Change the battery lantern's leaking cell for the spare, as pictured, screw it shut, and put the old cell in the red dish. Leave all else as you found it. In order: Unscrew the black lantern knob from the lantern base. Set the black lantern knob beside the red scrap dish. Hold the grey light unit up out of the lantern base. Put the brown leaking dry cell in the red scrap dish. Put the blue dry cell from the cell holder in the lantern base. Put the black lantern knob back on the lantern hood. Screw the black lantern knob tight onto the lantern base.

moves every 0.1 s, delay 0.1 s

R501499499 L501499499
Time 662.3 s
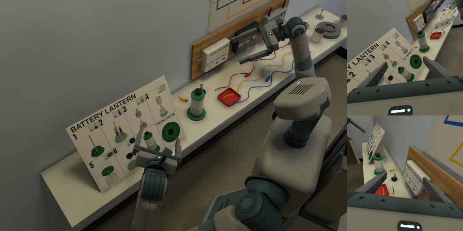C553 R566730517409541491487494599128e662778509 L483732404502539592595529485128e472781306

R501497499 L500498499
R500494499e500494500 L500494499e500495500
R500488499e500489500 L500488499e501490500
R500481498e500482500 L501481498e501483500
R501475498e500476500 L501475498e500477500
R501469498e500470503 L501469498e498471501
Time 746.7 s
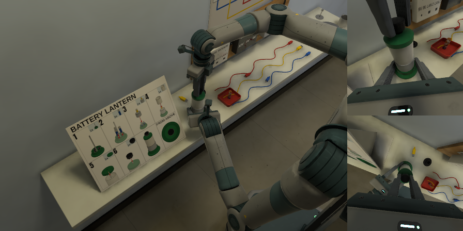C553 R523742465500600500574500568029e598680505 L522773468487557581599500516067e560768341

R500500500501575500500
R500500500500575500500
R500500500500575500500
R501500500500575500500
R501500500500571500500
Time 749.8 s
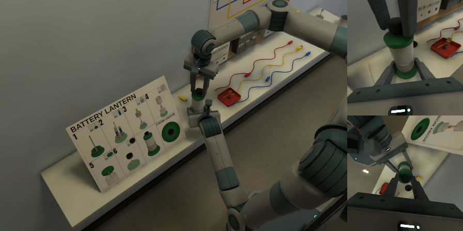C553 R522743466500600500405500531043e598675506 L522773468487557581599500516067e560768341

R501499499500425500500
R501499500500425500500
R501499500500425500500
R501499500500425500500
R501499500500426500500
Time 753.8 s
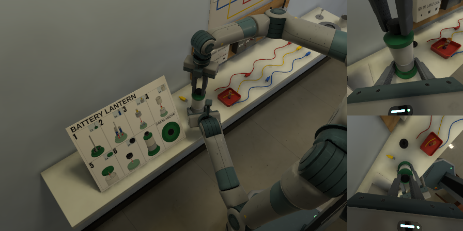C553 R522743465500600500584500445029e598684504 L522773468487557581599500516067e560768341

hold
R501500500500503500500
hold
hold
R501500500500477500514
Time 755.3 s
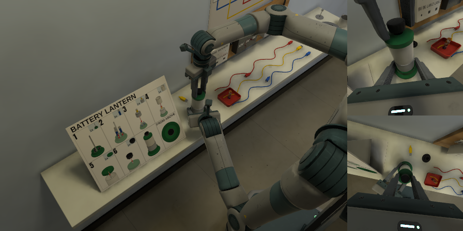C553 R523743465500600500557500582043e598679505 L522773468487557581599500516067e560768341

R501499500500425500500
R501499499500425500500
R501499499499425500500
R501499499500426500500
R501499500500426500500
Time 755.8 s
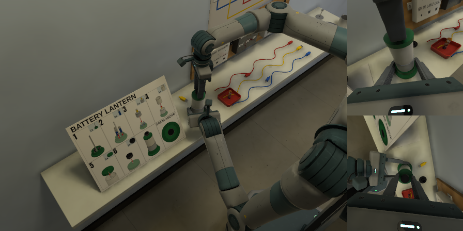C553 R522743465500600500458500591043e598676505 L522773468487557581599500516067e560768341

R501499500500426500500
R501499500500425500500
R501499499500425500500
R501499499500425500500
R501499499500425500500
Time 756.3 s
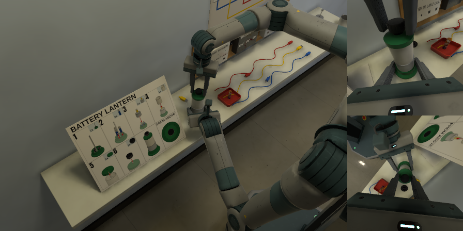C553 R522743466500600500401500510043e598674506 L522773468487557581599500516067e560768341

R501499500500426499500
R501499500500426500500
R500499499500426500500
R501499499500425500500
R501499499500425500500
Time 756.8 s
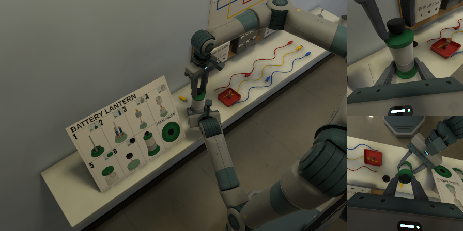C553 R522743466500600500440500420043e597673506 L522773468487557581599500516067e560768341

R501499500500425500500
R501499500500429500500
R501499500500448500500
R501499499501474500475
R501499499501511500500
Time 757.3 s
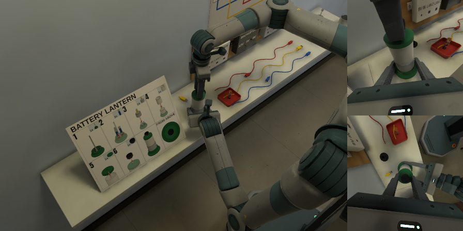C553 R522743466500600499528499404043e597672506 L522773468487557581599500516067e560768341

R501499499500540500500
R501500500500560500500
R501500500500568500500
R501500499500571500500
R501500499500571500500
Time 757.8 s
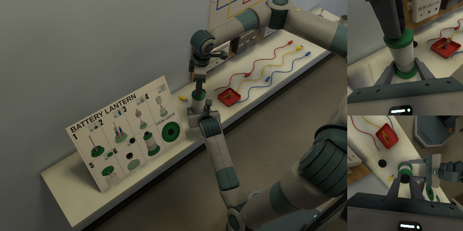C553 R522743466500600500460500408029e597673506 L522773468487557581599500516067e560768341

R501500499500571500500
R501500499500571500500
R501500499500571500500
R501500499500571500500
R501500499500571500500
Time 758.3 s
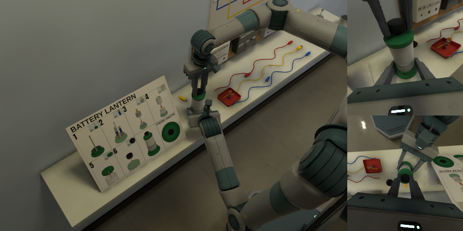C553 R523743466500600500404500473029e598674506 L522773468487557581599500516067e560768341

R500500499500572500500
R500500499500572500500
R500500499500572500500
R500500499500571500500
R500500499500571500500
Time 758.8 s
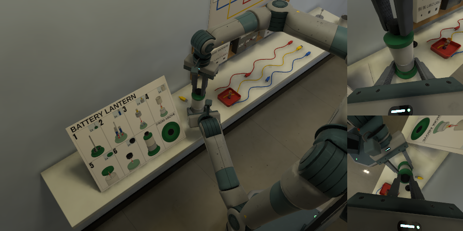C553 R523743466500600500425500566029e598676506 L522773468487557581599500516067e560768341

R500500499500571500500
R500500499500571500500
R500500499500571500500
R500500500500571500500
R500500500500571501500
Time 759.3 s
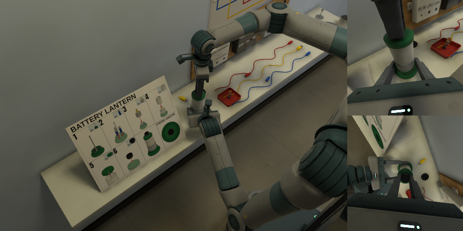C553 R523743465500600500513500599029e597678505 L522773468487557581599500516067e560768341

R500500500500571501500
R500500500501572501500
R500500500500572500500
R500500500500572500500
R500500500500570500500
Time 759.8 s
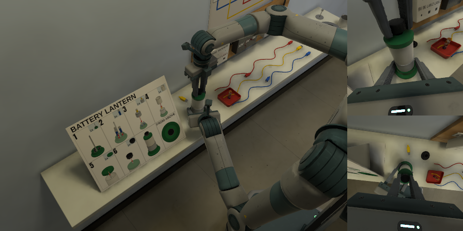C553 R523743465500600500594500534029e598681505 L522773468487557581599500516067e560768341

R500500500500562500500
R500500500500553500500
R500500500500546500500
R501500500501541500500
R501500500501530500500
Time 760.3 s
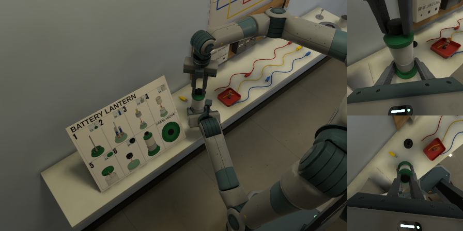C553 R522743465500600500594499467029e598683504 L522773468487557581599500516067e559768341

hold
hold
hold
hold
hold
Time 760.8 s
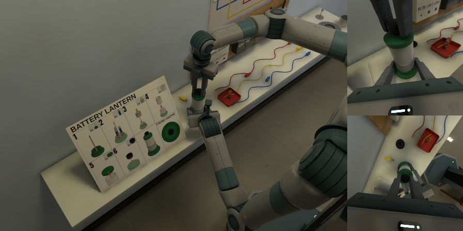C553 R523743465501600500586500449029e597684504 L522773468487557581599500515067e559768341

R501500500500501501527
hold
hold
hold
L501500500500499500529
hold
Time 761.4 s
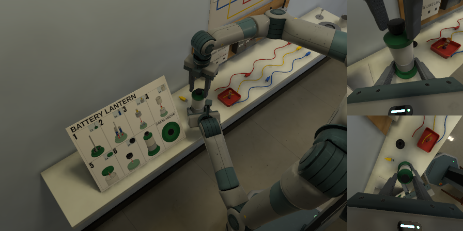C553 R523743465500600500586500449056e598684504 L522773468487557581599500516067e560768341

hold
L500498500
R501494499 L501495496
R501487499 L502491489
R503478500500498501503 L504484479
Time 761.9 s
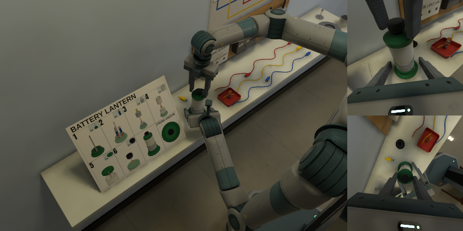C553 R523742466500600500586500449056e598683504 L522773467487557581599500516096e560769340

R507469500500494504500 L506476468
R513468502501490508500 L507468461
R518472502501486512500 L508462458
R522480503502483514505 L507462462
R523485503502482514500 L506467470
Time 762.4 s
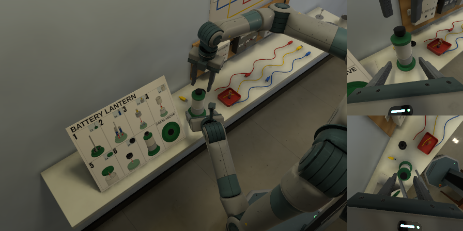C553 R526732466491600501591509458064e605679511 L524763455486557581599500517096e558768331

R524487503502481514503 L504477481
R524487502501481514500 L503487490
R523488502501481514503
R522489501501483513500
R518490501501486511500
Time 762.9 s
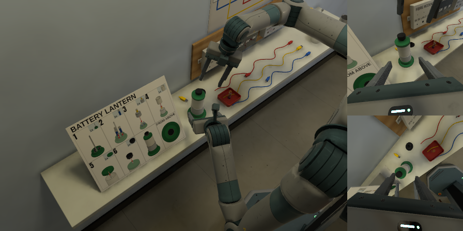C553 R535727467471596498594528483070e621681521 L526756448487557581599500516096e556767329

R513493500501491508500
R507496500500494504500
hold
hold
R501499499500500500500
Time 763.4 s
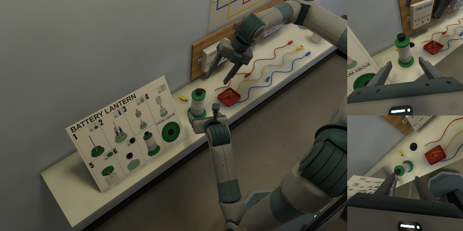C553 R539725468463593495593537494070e628682524 L526755448487557581599500516096e556767329

hold
hold
hold
hold
hold
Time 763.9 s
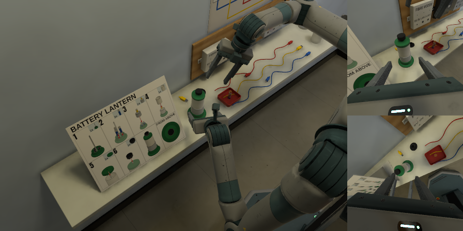C553 R539725468463593495593537494070e628682524 L526755448487557581599500516096e556767329

hold
hold
hold
hold
hold
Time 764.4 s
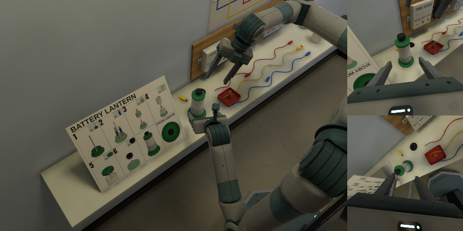C553 R539725468463593495593537494070e628682524 L526755448487557581599500516096e556767329

done
